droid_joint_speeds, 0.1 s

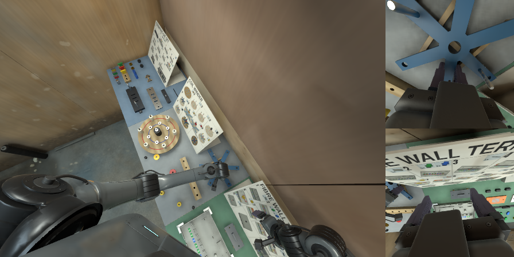R joints 37 77 -80 132 -63 -35 166, 221 -325 227, 0 0 -100, -50 -87 0, 94. L joints 10 -7 -47 60 -9 -72 52, 340 -66 26, 0 0 -100, -6 -100 0, 26. Torso joints 680. Base. Head 29 68. Camera 210 27 968, 33 18 -93, 48 -88 0

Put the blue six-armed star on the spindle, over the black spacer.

[0.00, 0.00, 0.00, 0.00, 0.00, 0.00, 0.00, 0.00, -0.40, 0.35, -0.04, 0.86, -0.02, -0.33, 0.05, 1.00, 0.000, 0.000, 0.000, 0.00, 0.00, 0.00]
